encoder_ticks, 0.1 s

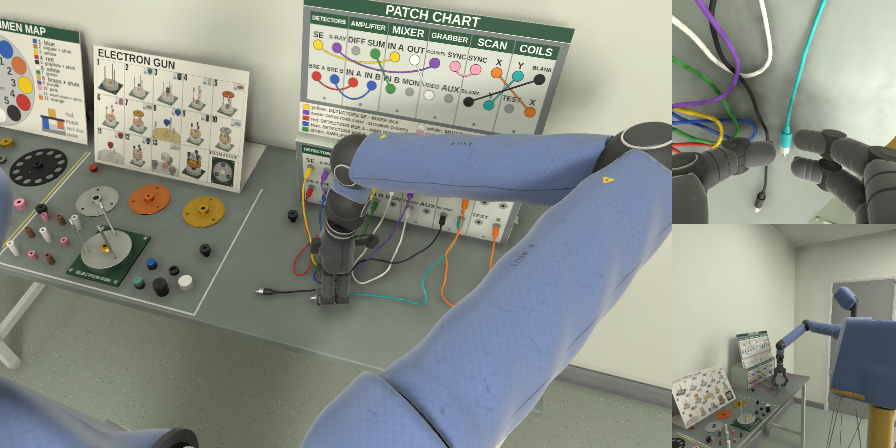R joints 99 34 -118 114 -59 4 -39, 646 -97 886, -9 15 -98, -89 -45 1, 15, tips 0 -19 158, 15 17 160, -15 18 160. Torso joints 751. Base. Camera 24 -310 1843, 63 19 -75, 29 -96 0
3177,2434,706,3346,1381,2098,1608,15,0,-19,158,15,17,160,-15,18,160,751,0,0,2048

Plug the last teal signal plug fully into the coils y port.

3156,2430,699,3337,1394,2076,1600,14,0,-19,158,15,17,160,-15,18,160,751,0,0,2048
